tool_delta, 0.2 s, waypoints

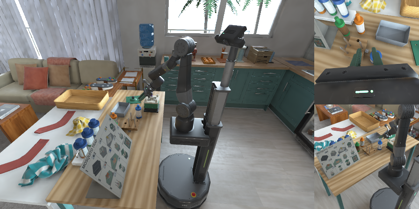R -145 659 1095, -70 69 -16, -22 0 97, 28. Base. Camera 876, 0 55 84, 100 0 0

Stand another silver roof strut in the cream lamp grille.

R505455524512500489500 B500500500
